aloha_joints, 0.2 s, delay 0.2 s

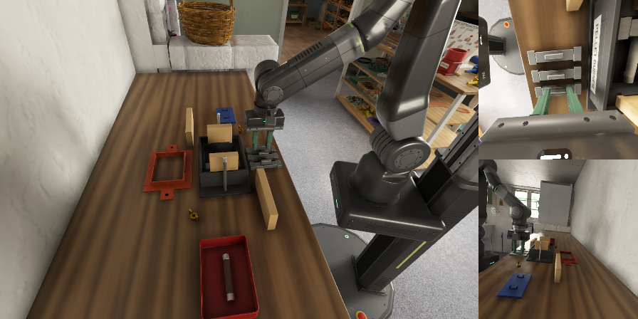R joints -10 23 102 0 54 82, 453 6 28, 0 0 -100, 95 31 0, 31. Torso joints 462. Base. Camera 435 614 502, 11 -74 -67, -98 -17 3
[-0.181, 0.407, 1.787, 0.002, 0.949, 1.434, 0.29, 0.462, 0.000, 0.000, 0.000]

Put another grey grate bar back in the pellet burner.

[-0.185, 0.365, 1.754, 0.001, 1.026, 1.439, 0.19, 0.462, 0.000, 0.000, 0.000]
